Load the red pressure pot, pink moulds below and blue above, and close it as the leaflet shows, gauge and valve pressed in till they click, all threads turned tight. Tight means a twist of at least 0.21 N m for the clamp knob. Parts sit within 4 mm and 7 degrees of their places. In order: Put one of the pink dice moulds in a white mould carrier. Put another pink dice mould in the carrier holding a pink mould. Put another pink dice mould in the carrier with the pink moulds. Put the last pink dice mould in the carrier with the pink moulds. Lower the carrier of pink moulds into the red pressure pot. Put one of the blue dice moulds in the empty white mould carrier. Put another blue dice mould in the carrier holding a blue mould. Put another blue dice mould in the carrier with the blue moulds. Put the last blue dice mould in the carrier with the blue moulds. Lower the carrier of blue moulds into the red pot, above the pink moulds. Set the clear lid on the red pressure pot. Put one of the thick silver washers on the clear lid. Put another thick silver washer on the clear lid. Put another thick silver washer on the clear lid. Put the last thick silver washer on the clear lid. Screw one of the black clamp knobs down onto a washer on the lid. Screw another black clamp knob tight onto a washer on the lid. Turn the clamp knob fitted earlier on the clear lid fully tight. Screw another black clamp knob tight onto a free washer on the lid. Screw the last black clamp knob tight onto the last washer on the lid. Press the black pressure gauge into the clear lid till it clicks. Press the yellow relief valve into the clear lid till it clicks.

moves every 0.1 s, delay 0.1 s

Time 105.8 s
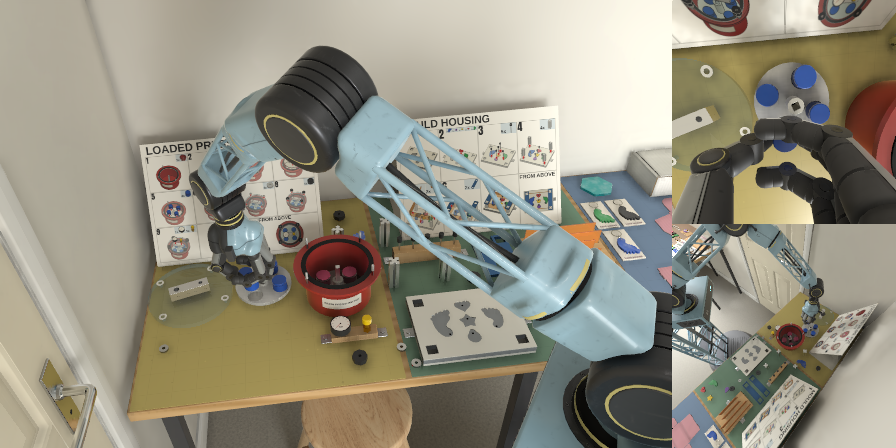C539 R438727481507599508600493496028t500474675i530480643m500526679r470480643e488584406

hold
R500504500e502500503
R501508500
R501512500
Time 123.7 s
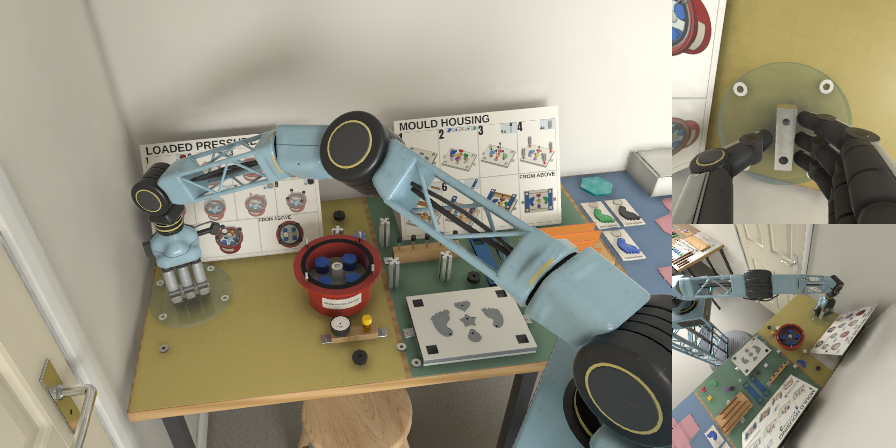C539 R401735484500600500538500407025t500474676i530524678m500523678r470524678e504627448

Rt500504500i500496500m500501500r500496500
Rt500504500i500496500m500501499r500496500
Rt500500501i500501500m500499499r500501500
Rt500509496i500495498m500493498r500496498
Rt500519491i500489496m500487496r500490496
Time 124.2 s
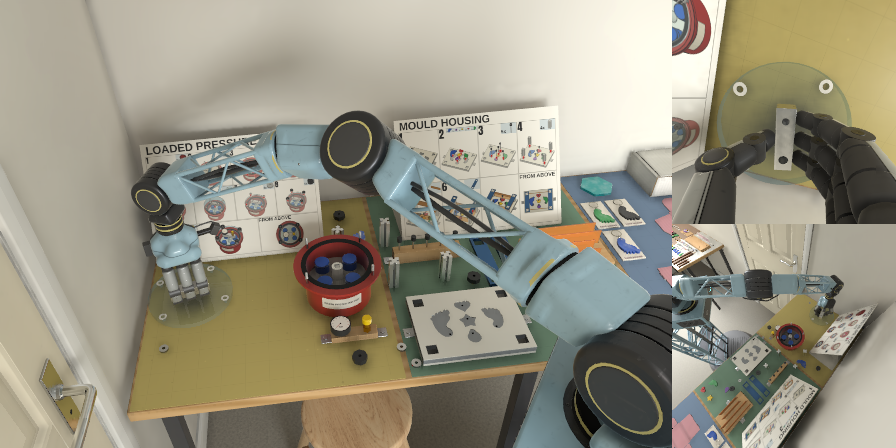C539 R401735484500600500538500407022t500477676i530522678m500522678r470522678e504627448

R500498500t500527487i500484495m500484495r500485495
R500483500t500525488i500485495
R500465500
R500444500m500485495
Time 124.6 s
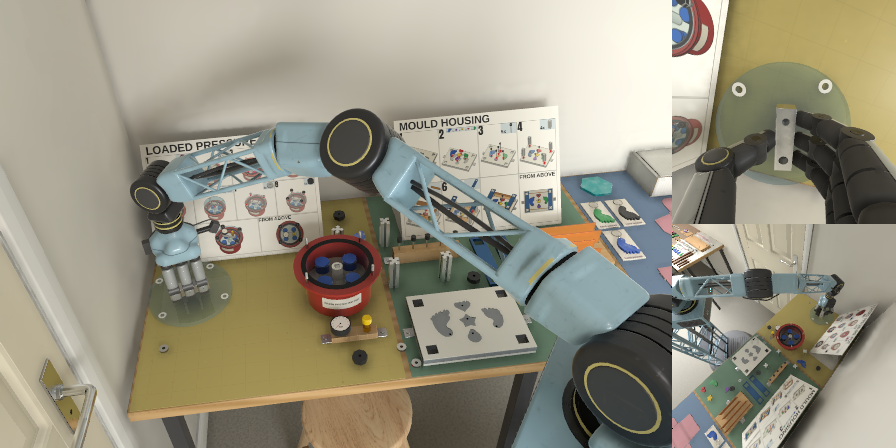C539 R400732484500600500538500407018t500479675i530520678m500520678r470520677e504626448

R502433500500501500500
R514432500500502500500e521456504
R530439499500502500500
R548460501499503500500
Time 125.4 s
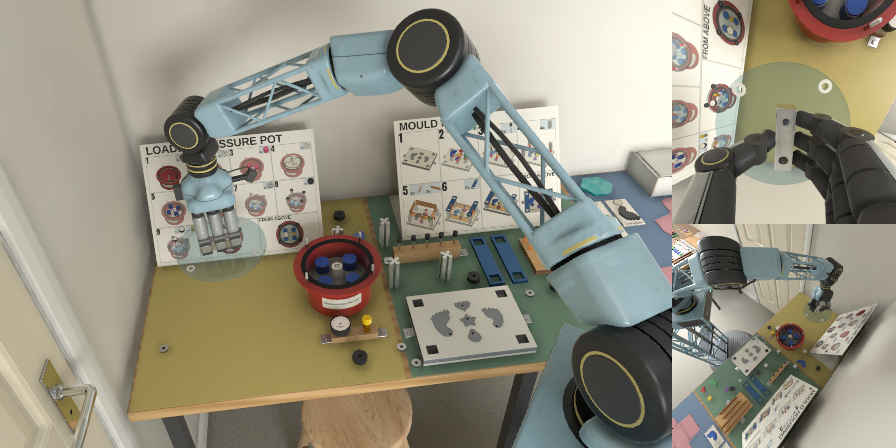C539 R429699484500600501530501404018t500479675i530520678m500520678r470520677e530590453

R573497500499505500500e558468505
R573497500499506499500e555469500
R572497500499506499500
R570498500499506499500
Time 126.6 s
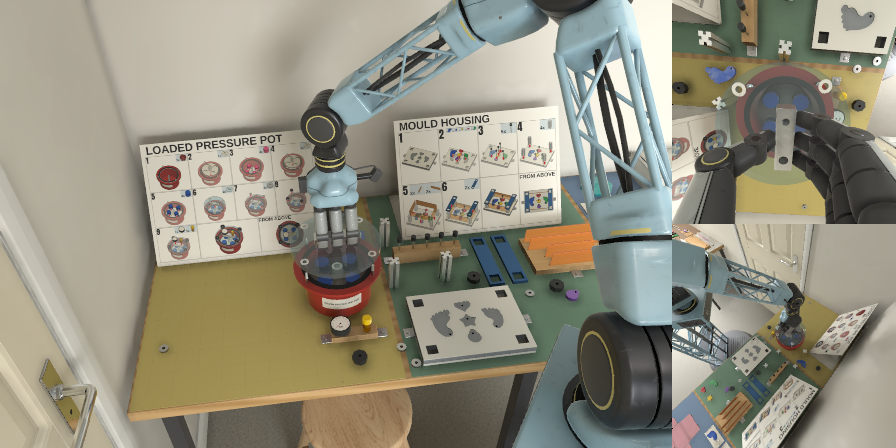C539 R487698483500600500514500401018t500479675i530520678m500520678r470520677e576562449

R501505499
R500507499
R500507499e500507506
R500506499e501507506
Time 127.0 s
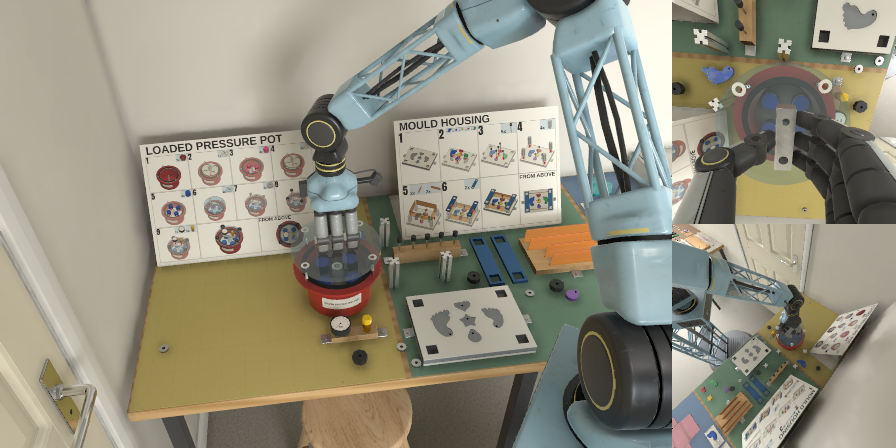C539 R487701483500600500514500401018t500479675i530520678m500520678r470520677e575563449

R500506500e499505504
R500508500e497504504
R500513499e496506505
R501516499e495508506
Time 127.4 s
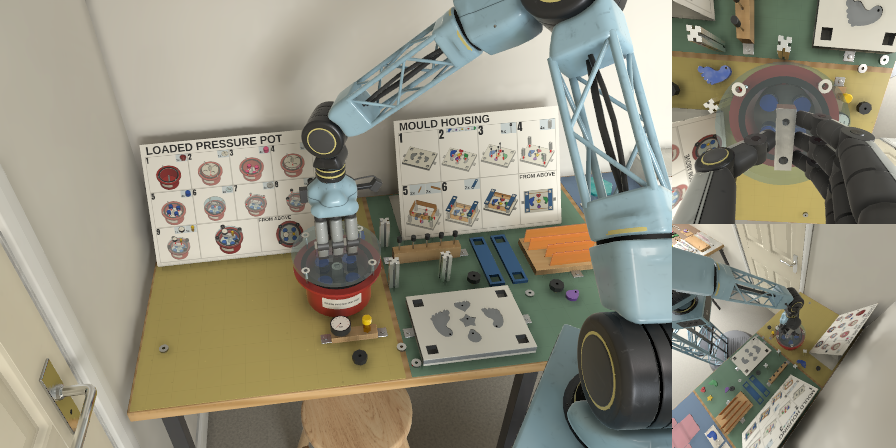C539 R487706483500600500514500401018t500479675i530520678m500520678r470520677e574567452

R500515499e495508505
R500507500e497504502
Re499501500
hold
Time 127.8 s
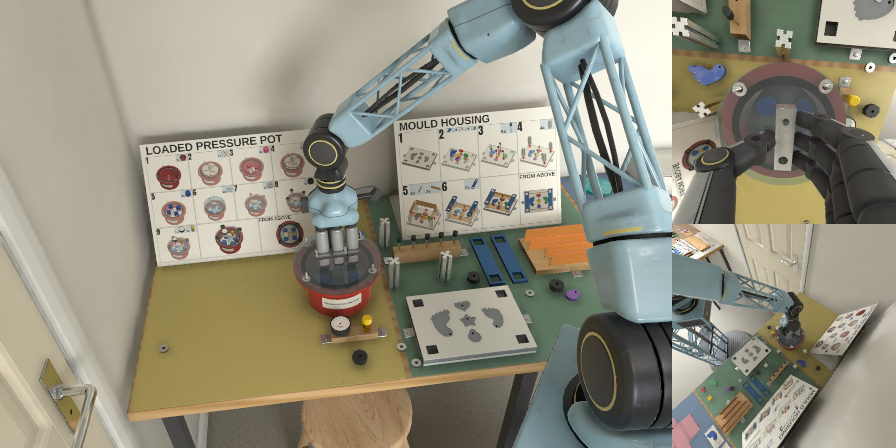C539 R487710483500600500514500401018t500479675i530520678m500520678r470520677e573569454

hold
R500501499t500519492i500489496m500488496r500490496
R500500499t500506498i500496499m500496499r500496499
Rt500499500i500501500m500501500r500501500
R500500500500500500500
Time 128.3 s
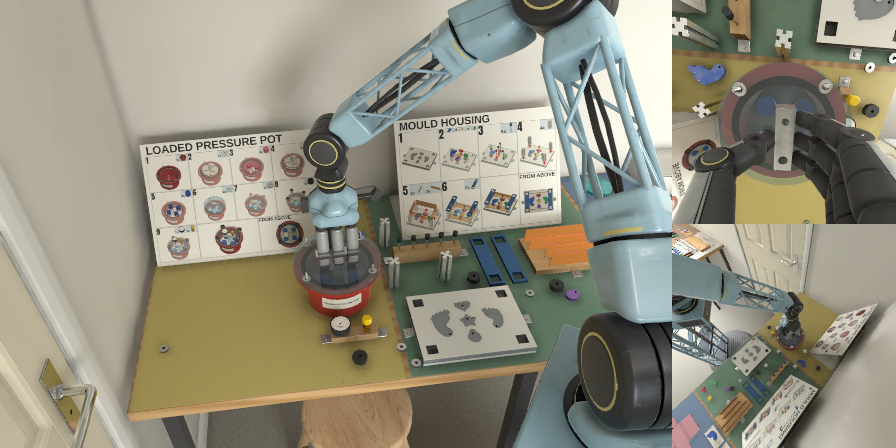C539 R487710483500600500514500401021t500477675i530521678m500521678r470521678e573569454

Ri500501500m500501500r500501500
Rt500500499i500501500m500501500r500501500
Rt500498500i500503500m500503500r500503500
Rt500493500i500507500m500508500r500507500
Rt500488500i500510500m500510500r500510500
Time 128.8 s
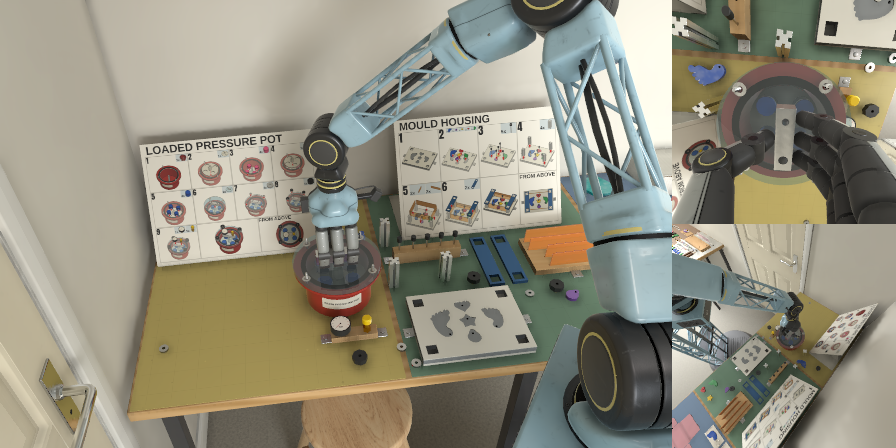C539 R487710483500600500514500401026t500475675i530525678m500525678r470525678e573569454

hold
Rt500494500
hold
hold
hold
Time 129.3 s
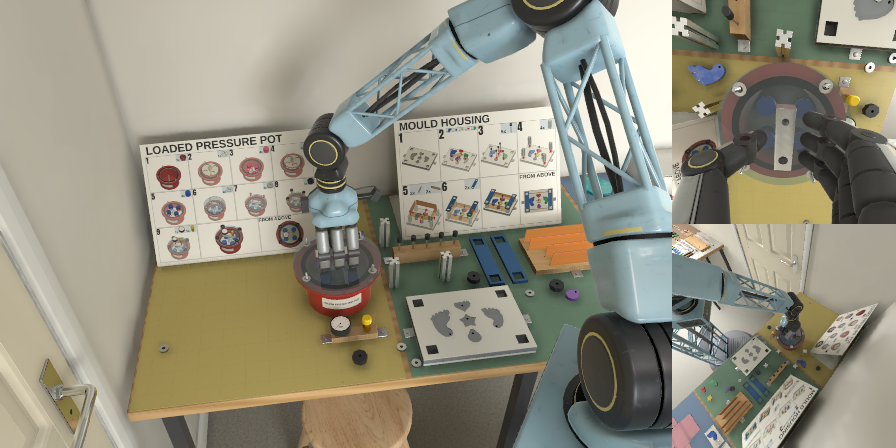C539 R487710483500600500514500401043t500465675i530533678m500532678r470532678e573569454

R500497500
R500486500
R500474500
R500470500
R500474500
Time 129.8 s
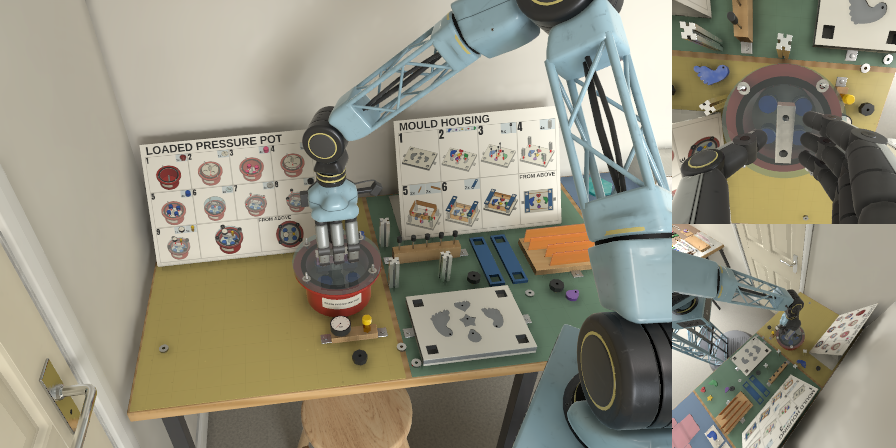C539 R487705483500600500514500401044t500465675i530533678m500532678r470532678e575566452

R500485500
hold
hold
hold
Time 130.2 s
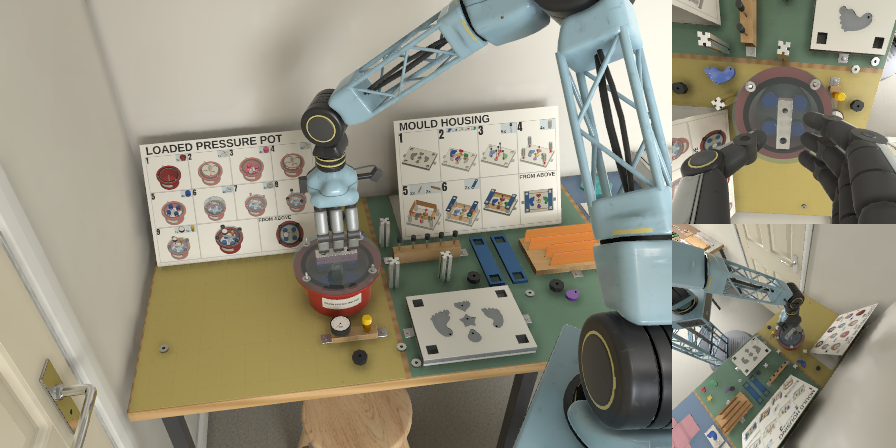C539 R487698483500600500514500401044t500465675i530533678m500533678r470532678e576562449

Rt500499501r500501501
Rt500491504i500512503m500508503r500514504
Rt500473506i500538503m500527505r500542503
Rt500456503i500574490m500545502r500564494
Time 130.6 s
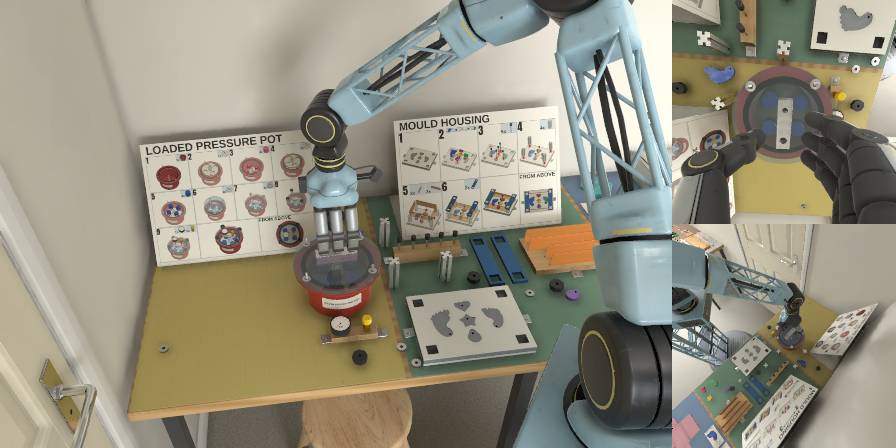C539 R487698483500600500514500401053t500461678i530539680m500537680r470540681e576563449

Rt500452497i500569483m500548497r500572479
Ri500546482m500533495r500552476
Rt500480495i500518489r500522487
Ri500514489r500511491
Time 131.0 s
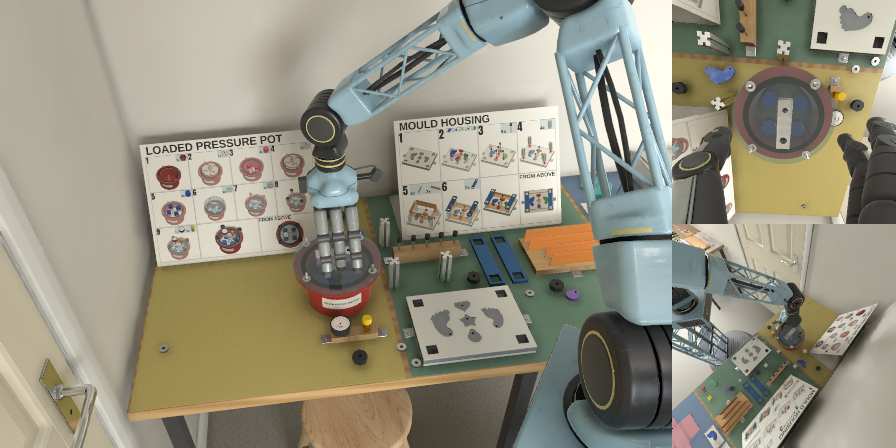C539 R487698483500600500514500401152t500412677i530615665m500589679r470619662e576563449

Rr500506495
R501500499t500500499m500499500
R505500495t500504500m500495500
R509499490500499500500t500508500m500492500
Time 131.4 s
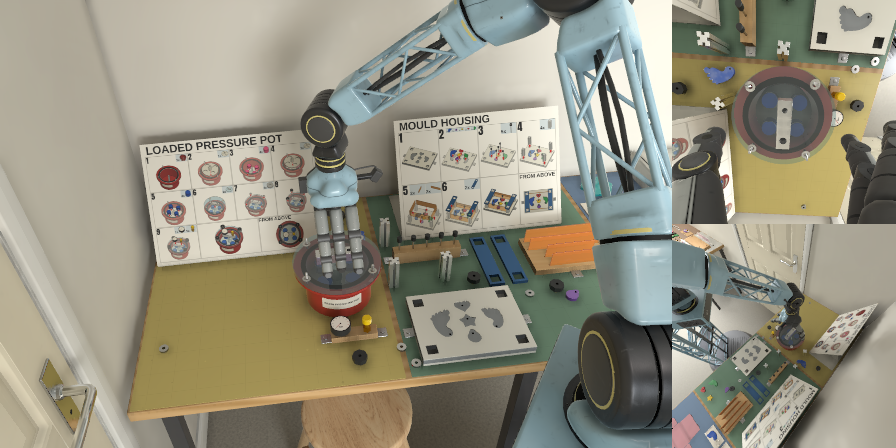C539 R488698483500600500514500401152t500409676i530624657m500589678r470624657e576562449

R513499484t500510500m500490500
R516499481500499500500t500511499m500490499
R520500477500499500500t500509499m500490499
R522500474500498500500t500507500m500490500
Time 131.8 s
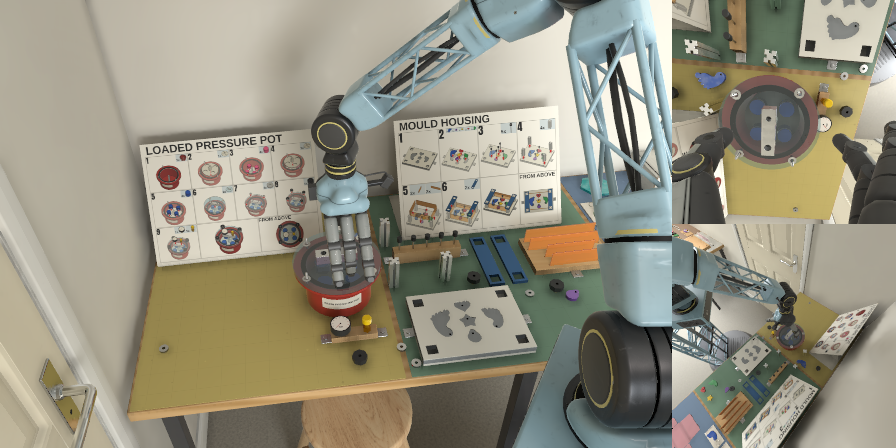C539 R493698476500600500515500401131t500421676i530625657m500576678r470624657e579558446

R524500472499498500500t500506500m500490500
R524499472499498500500t500506500m500489500
R524500472499498500500t500507500m500489500e515486485
R524500471t500508500m500489500e514486484
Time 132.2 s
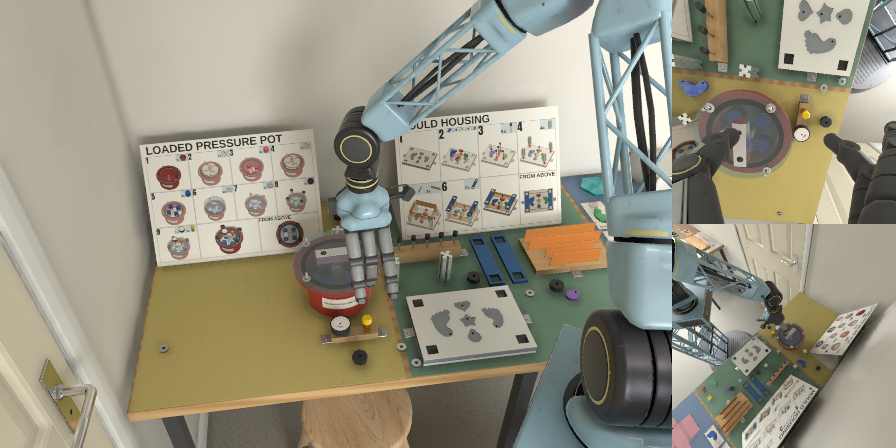C539 R503698464500600500518500402111t500428676i530625657m500563678r470624657e584551439

R524500471500498500500t500508500m500488500e512486483
R524501472t500508500m500488500
R524505472499498499500t500509500m500488495
R522511474t500509500m500488490
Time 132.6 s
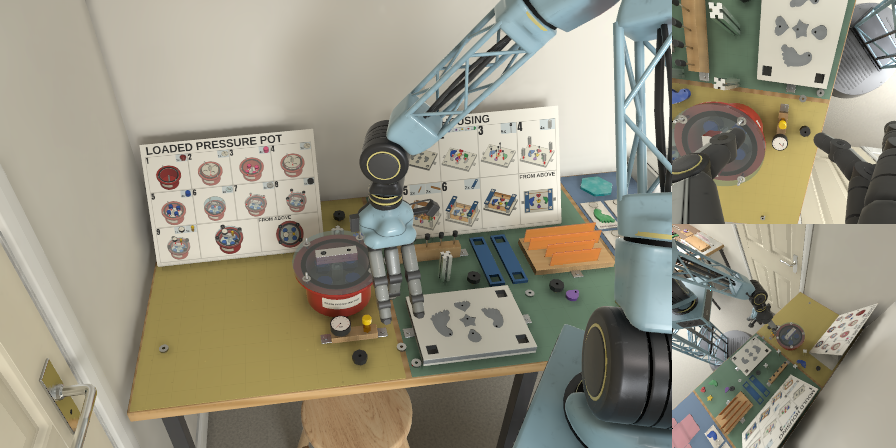C539 R513698452500600501520501402089t500437676i530625657m500549678r470624657e589545431

R518519479499499500500t500509500m500489486
R514526483t500509500m500490487
R509533489500499500500t500509499m500491492
R504535495t500510494m500490496
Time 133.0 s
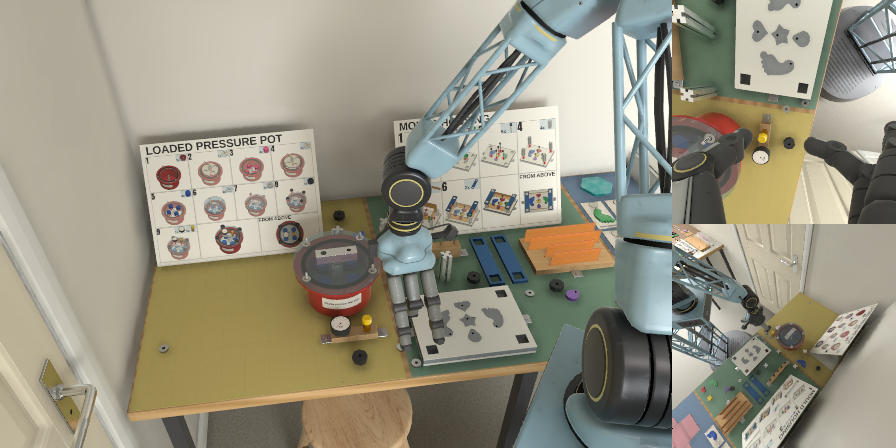C539 R520709443500600500522500402061t500448676i530625657m500533661r470624657e586545431

R501534498t500511489
R501532499t500511485
R501528500t500510487
R500523500t500510491e486515514
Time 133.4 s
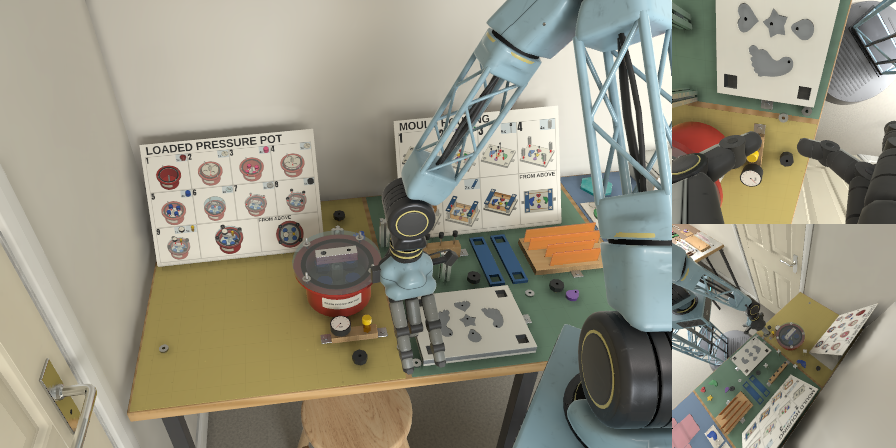C539 R521722442500600500522500403041t500461664i530625657m500526660r470624657e579550437

R500516500t500508496e490511511
R500512500t500506499e491508507
R500506500t500496504i500499501m500495498r500499501e494503503
Rt500503501i500500499m500499500r500501500e497501500
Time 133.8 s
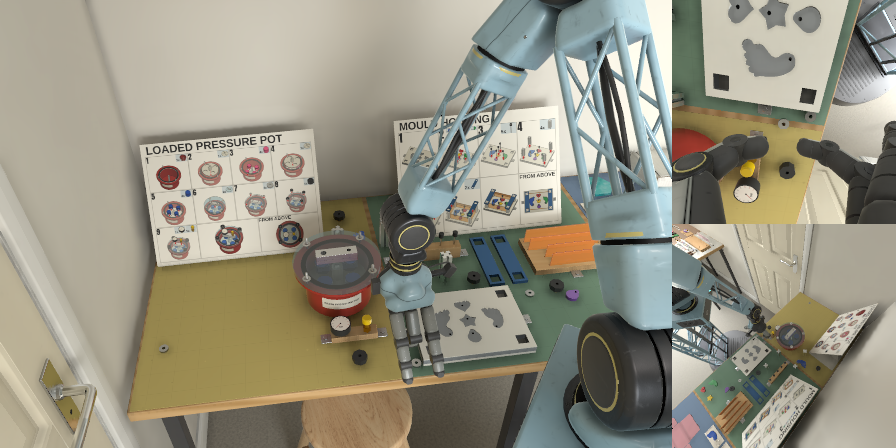C539 R521729442500600500522500403032t500469658i530625657m500525660r470624657e573556443

Rt500503500i500500499m500501500
Ri500501499
R500502500
R499511500
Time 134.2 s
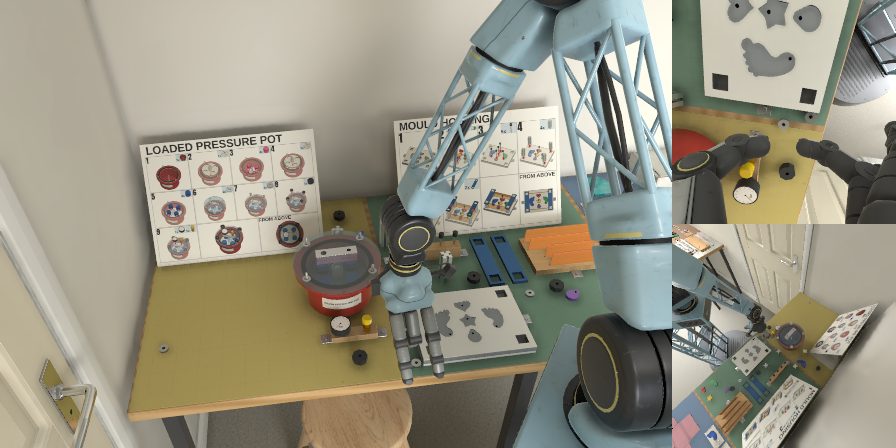C539 R521728442500600500522500403030t500472658i530625656m500525660r470624657e573556442

R499522500
R498527501
R499527500
R500523500
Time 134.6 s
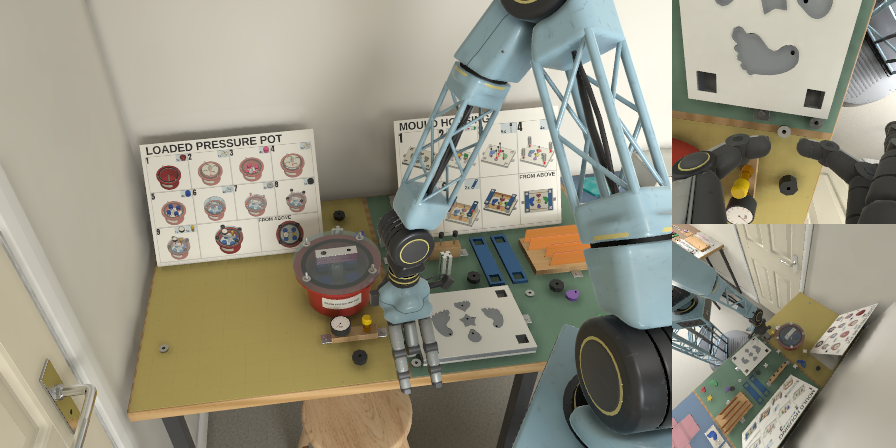C539 R520739443500600500522500403030t500472658i530625656m500526660r470624658e565563448

R501520500
R501511500
hold
R500502500
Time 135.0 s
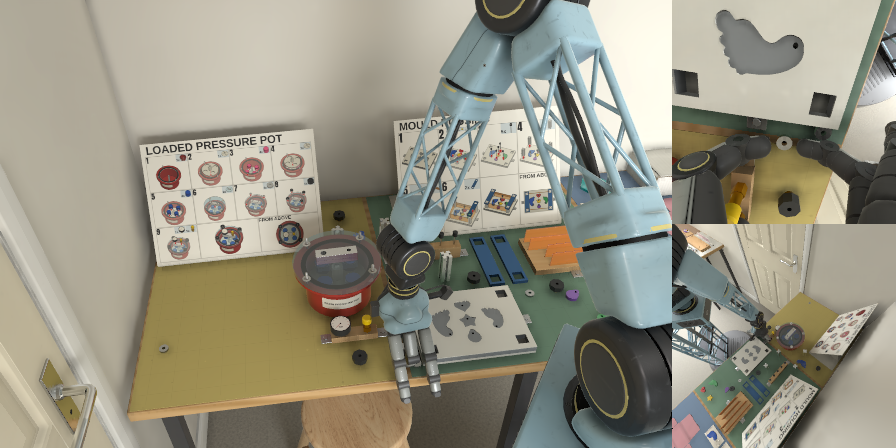C539 R520744443500600500522500403029t500472657i530625656m500525659r470624658e560566449

Rt500502499i500496504m500495499r500499501
Rt500505498i500493506m500491497r500494505
Ri500493506r500490508
Rt500504500i500492506m500495499
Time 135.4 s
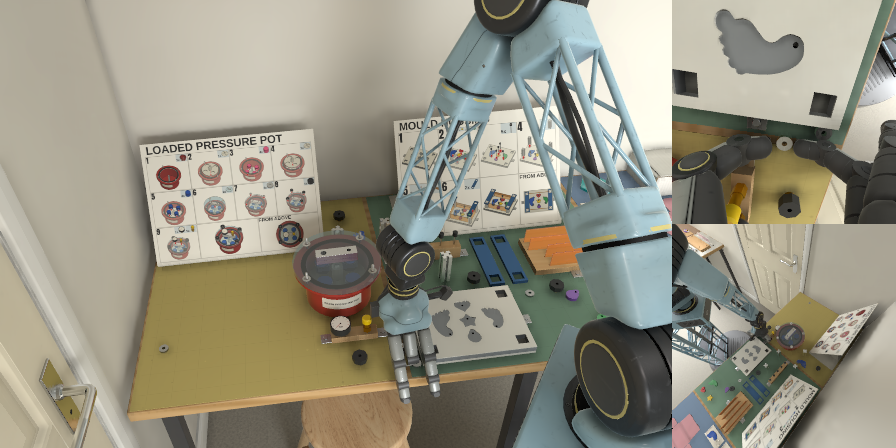C539 R520744443500600500522500403021t500475656i530621661m500520657r470621661e560566449

R500496500i500492506r500492506
R500491500t500502501i500492506m500499501r500492505
R500488500t500503500i500492505m500499501r500492505
R501488499t500503500i500492505m500498501r500492505
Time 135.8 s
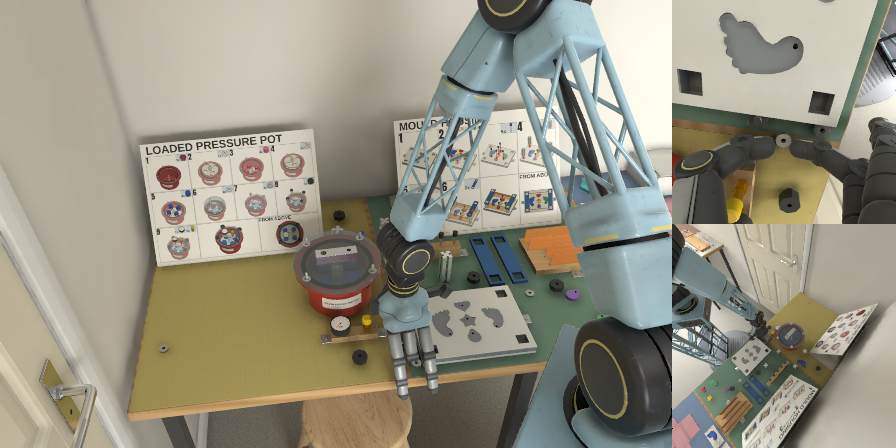C539 R520742443500600500522500403015t500477656i530612667m500517657r470610669e561565449

R500487499t500502502i500514489m500501503r500516488
R499484501500501500500t500504501i500517487m500498502
R494475506500506500500t500504501m500497501e522488493
R493478506499507500500t500505500m500495500r500506495e520490495
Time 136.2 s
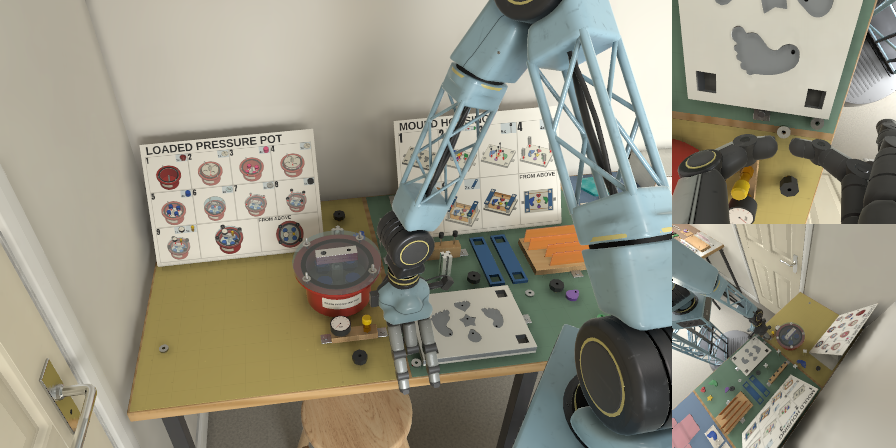C539 R519734443500600500519501402010t500482658i530623658m500515660r470623659e567559445

R496489504t500504500m500495500e510496498
Rt500504500m500496500e501500500
Rt500504500m500495500
Rt500504500
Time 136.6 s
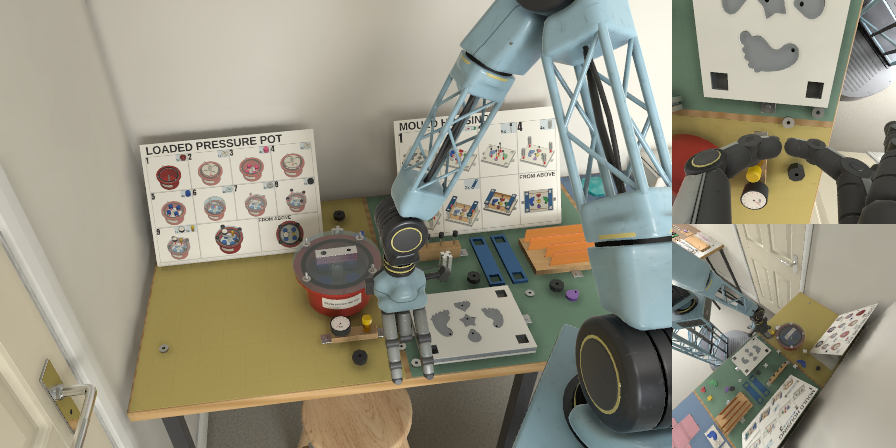C539 R518731444500600500516500401001t500485658i530624657m500510660r470625657e570558444

Rt500498500m500504500
R501499499t500494500m500509500
R502497498t500490500m500512500
R503496498500501500500t500488500m500512500
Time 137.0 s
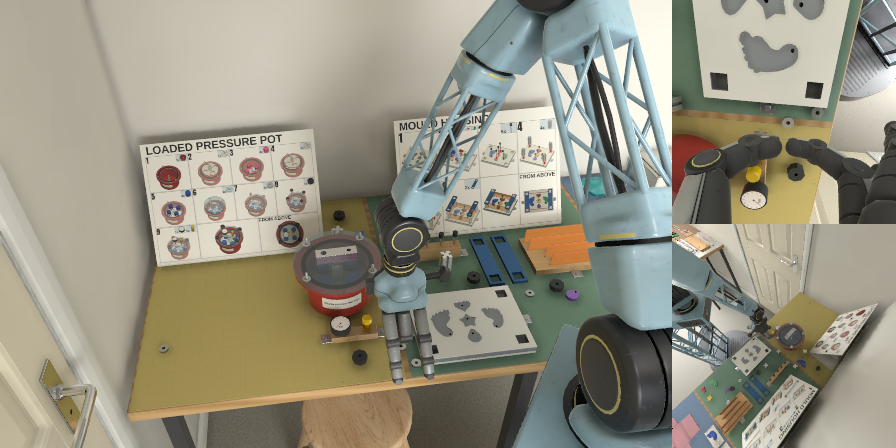C539 R519730444500600500516500401010t500482658i530624657m500516660r470625657e570557444

R503496498t500490500m500510500
R503496497500501500500m500506500
R503496497
R503497498
